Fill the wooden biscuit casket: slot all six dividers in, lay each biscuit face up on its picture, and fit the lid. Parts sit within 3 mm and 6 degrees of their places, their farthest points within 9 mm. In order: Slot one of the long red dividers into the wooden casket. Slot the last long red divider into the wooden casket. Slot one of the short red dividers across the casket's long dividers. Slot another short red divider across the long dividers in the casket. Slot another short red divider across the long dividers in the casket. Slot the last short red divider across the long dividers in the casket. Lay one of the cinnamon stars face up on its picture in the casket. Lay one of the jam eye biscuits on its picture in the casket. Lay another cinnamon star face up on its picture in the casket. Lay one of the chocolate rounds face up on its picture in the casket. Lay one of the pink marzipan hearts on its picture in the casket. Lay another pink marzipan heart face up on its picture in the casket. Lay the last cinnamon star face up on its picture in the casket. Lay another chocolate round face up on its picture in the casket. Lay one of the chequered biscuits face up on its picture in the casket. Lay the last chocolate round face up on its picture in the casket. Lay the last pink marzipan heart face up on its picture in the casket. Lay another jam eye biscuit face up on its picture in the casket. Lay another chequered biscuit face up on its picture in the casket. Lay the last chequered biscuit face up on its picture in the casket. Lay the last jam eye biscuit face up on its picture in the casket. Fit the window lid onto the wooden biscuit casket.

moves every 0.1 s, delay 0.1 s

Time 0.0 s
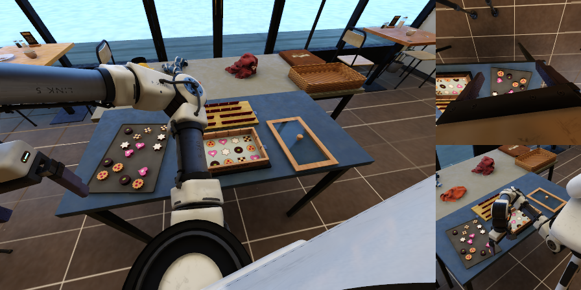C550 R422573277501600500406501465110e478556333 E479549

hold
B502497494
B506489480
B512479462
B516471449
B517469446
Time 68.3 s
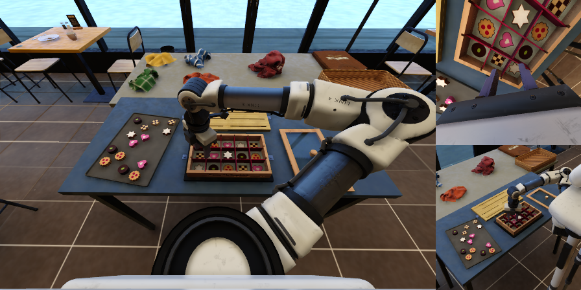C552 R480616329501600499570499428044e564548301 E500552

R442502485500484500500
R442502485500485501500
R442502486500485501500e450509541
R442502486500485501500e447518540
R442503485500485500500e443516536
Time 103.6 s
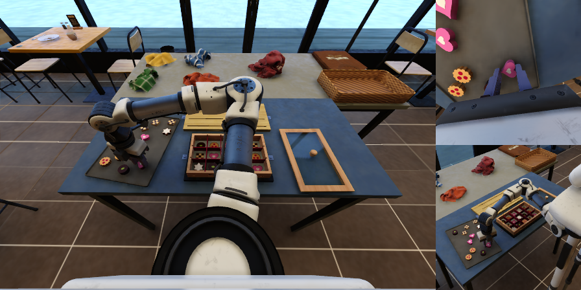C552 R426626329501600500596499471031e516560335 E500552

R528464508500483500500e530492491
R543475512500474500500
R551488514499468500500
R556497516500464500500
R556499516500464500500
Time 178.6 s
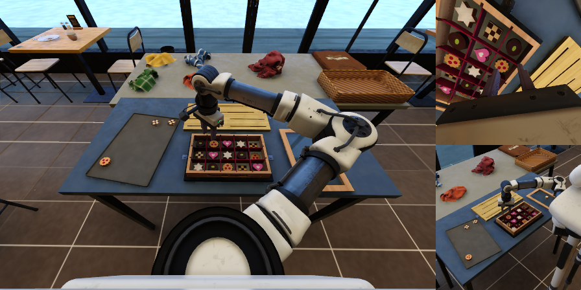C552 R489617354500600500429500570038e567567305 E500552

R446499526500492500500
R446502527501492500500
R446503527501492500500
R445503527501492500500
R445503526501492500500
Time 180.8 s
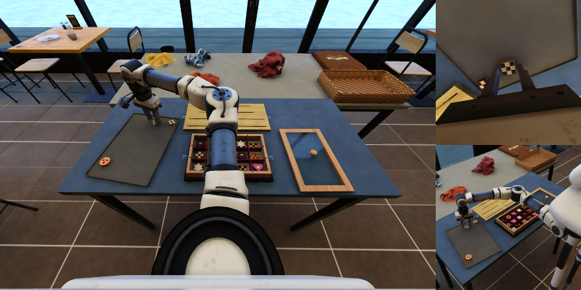C552 R426628386500600499410500543038e502571338 E500552

R500505500
hold
hold
R500500500500500500497
hold
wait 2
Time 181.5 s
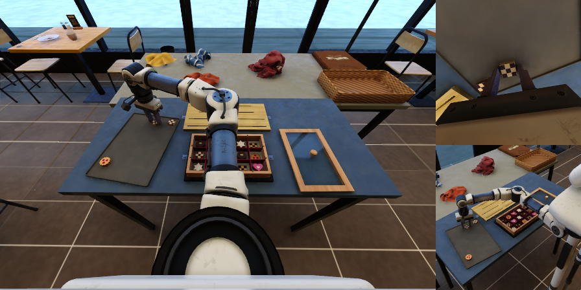C552 R426630386500600499410500543038e502573338 E500552

R500500500500500500497
hold
R500500500500500500497
hold
R500500500500500500497
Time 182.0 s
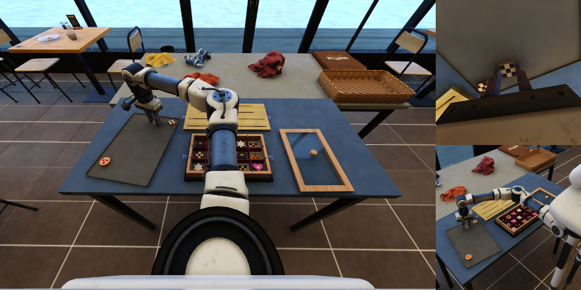C552 R426630386500600499410500543031e502573338 E500552

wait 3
R500486500
R502471499
R514460495500498500500
R530462491500497500500
R545474487500495500500
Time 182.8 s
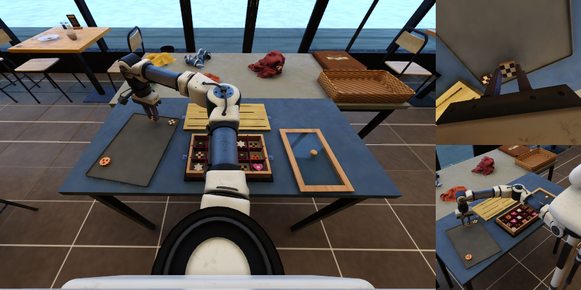C552 R428621385500600499409500542030e504568338 E500552

R554488483499494500500
R558498481499494500500e559503486
R559501482499494500500
R560501482500494500500
R560501481500493500500
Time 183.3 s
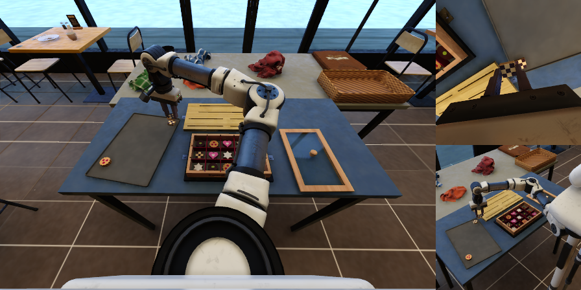C552 R457614376500600499405500533030e536565329 E500552

R560501481499493500500
R559501482499493499500
R559501482499494499500
R559501481500494500500
R560501481500494500500
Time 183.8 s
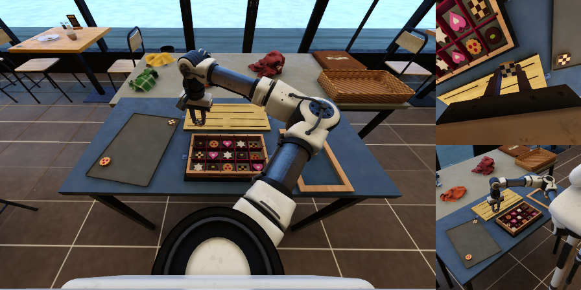C552 R484614367500600500403500522030e556566316 E500552

R559501482499494500500
R559500482499494499500
R559500482499493499500e531508456
R559501482500493499500e528511455
R557502482500494500500
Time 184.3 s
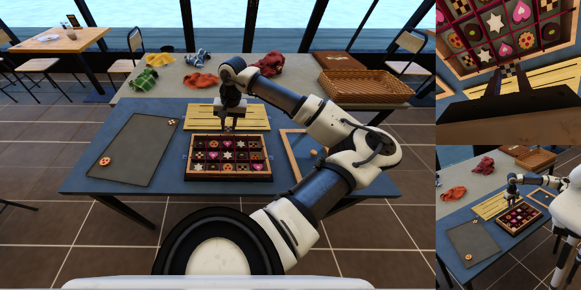C552 R516614356500600499401500510030e578571289 E500552

R552504484500495500500
R543506487499496500500
R527510492499497499500
R512512496
R503509499
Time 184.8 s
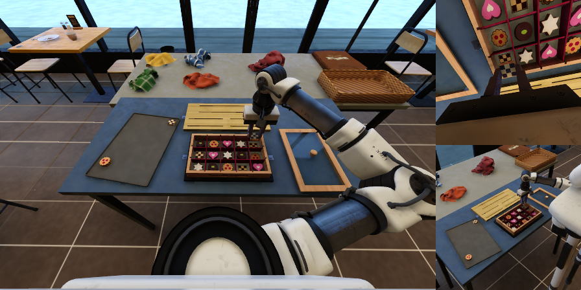C552 R537617350500600499400500503030e584575275 E500552

hold
hold
hold
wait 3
R500507500
R501513500500499500500
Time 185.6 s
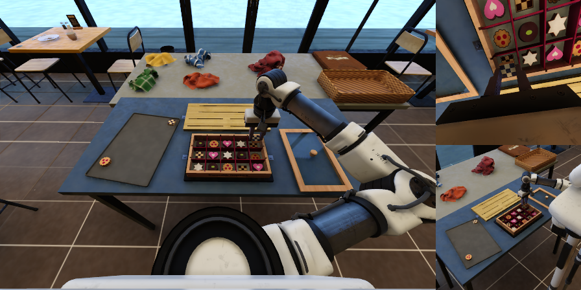C552 R537619349500600499400500503030e584575275 E500552

R501517500
R500516500
R499514500
R500511500
R501507500
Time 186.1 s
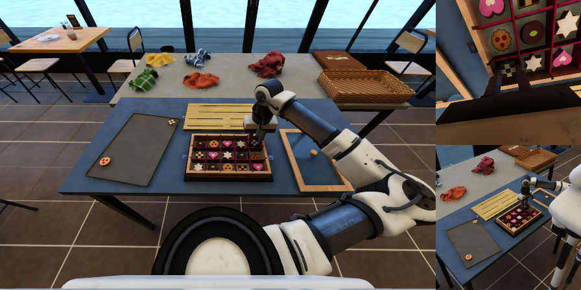C552 R537627350500600499400500502030e584578274 E500552

hold
R500500500
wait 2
R500499500500500500503
hold
R500500500
hold
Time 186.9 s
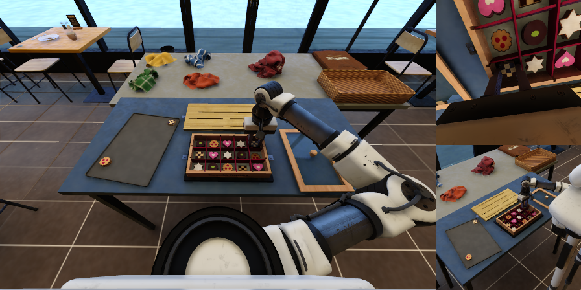C552 R537628349500600499400500502031e584579274 E500552

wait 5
R500501500
hold
hold
R500501500500500501497
hold
R500494500
R500481500
R491470503500501500500
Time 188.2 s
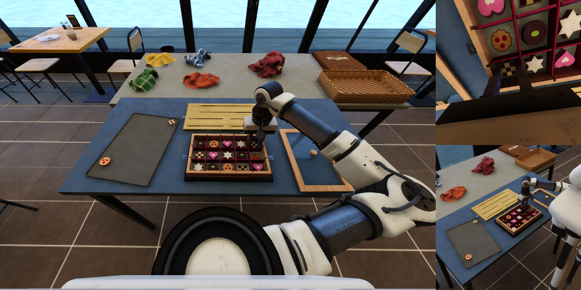C552 R537626349500600499400500502030e584578274 E500552

R475469509500502500500
R458478516500503500508
R449489520500503500500
R445497520500503500500
R444501520500504500500
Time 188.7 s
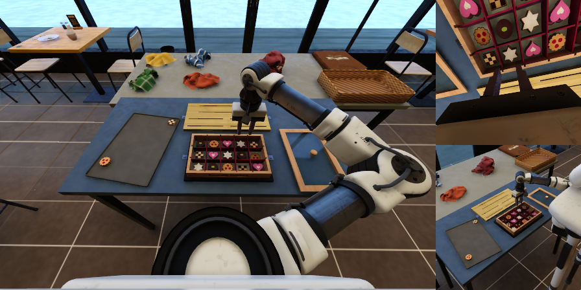C552 R523615355500600499400500506038e579571287 E500552

R444502521500504501500
R445502522501504501500
R445502521501504500500
R445502520501503500500
R444502521500503500500
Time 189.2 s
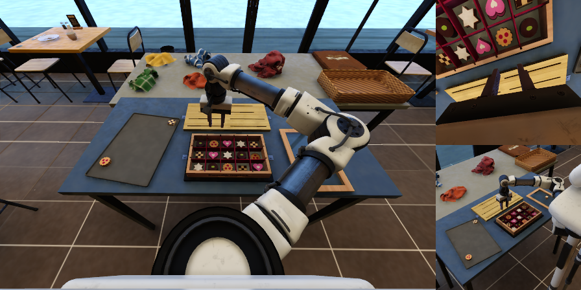C552 R496616366500600499401500513038e564569309 E500552

R444502521500504501500
R444502521500504500500
R445502521501504500500
R446502521501503500500
R447503520501504501500
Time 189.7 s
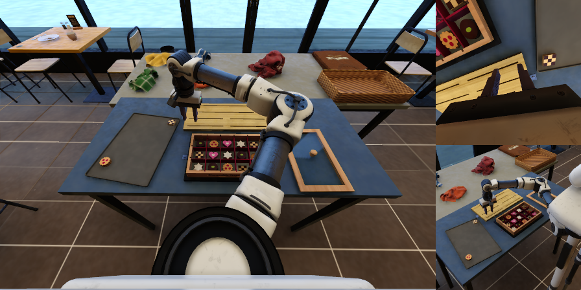C552 R465617378500600499402501520038e536567329 E500552

R452507518
R461512515501503500500
R474516510
R487516505
R497512502
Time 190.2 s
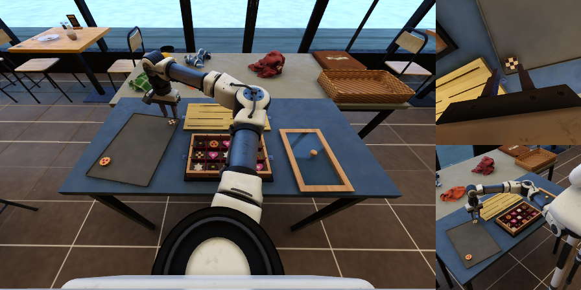C552 R446621385500600499403501524038e520569335 E500552

R500506501
hold
hold
hold
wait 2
R501507500
